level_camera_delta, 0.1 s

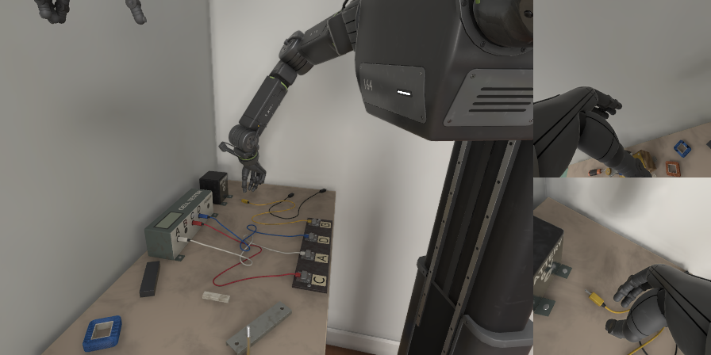R -57 421 940, -18 97 -14, 52 22 83, 24, tips 13 21 104, 20 57 105, 5 58 105, -8 34 55, -18 33 50. L -213 -44 432, 0 100 0, 100 0 9, 81, tips 13 10 103, 18 -89 104, 3 -90 105, -11 -90 102, -24 -88 86. Base. Camera 487, 0 37 93, 100 -1 0

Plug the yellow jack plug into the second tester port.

R508512512505503499500i500500500m500500500r500500500l500500500 L500500500 B500500500
